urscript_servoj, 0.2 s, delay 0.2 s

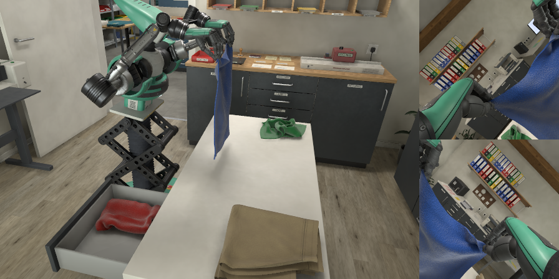R joints 124 84 -66 120 84 -69 22, 478 -299 1264, 55 1 -84, 81 27 53, 1, tips 15 38 125, 21 54 127, 3 54 126, -13 47 122, -28 49 109. L joints 121 19 -64 110 51 -99 62, 473 -47 1259, 54 1 -84, -81 26 -52, 0, tips 15 -46 124, 23 -55 127, 5 -46 124, -12 -47 122, -28 -49 110. Torso joints 208. Base. Camera 740 -1414 1520, -22 86 -47, 97 26 2
servoj([2.1658, 1.4628, -1.1530, 2.0918, 1.4614, -1.2016, 0.3848]) # right
rq_move(253) # right
set_thumb([0.015, 0.038, 0.125]) # right
set_index([0.021, 0.054, 0.127]) # right
set_middle([0.003, 0.054, 0.126]) # right
set_ring([-0.013, 0.047, 0.122]) # right
set_little([-0.028, 0.049, 0.109]) # right
servoj([2.1075, 0.3350, -1.1252, 1.9167, 0.8821, -1.7332, 1.0761]) # left
rq_move(255) # left
set_thumb([0.015, -0.046, 0.124]) # left
set_index([0.023, -0.055, 0.127]) # left
set_middle([0.005, -0.046, 0.124]) # left
set_ring([-0.012, -0.047, 0.122]) # left
set_little([-0.028, -0.049, 0.110]) # left
set_torso([0.208])
set_base([0.000, 0.000, 0.0000])

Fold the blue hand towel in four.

servoj([2.1659, 1.4615, -1.1523, 2.0897, 1.4608, -1.2025, 0.3836]) # right
rq_move(255) # right
set_thumb([0.019, 0.072, 0.108]) # right
set_index([0.019, 0.030, 0.116]) # right
set_middle([0.005, 0.042, 0.120]) # right
set_ring([-0.013, 0.048, 0.122]) # right
set_little([-0.027, 0.049, 0.109]) # right
servoj([2.1070, 0.3359, -1.1249, 1.9178, 0.8819, -1.7327, 1.0764]) # left
set_thumb([0.019, -0.078, 0.108]) # left
set_index([0.019, -0.032, 0.117]) # left
set_middle([0.005, -0.041, 0.121]) # left
set_base([0.000, 0.000, 0.0001])
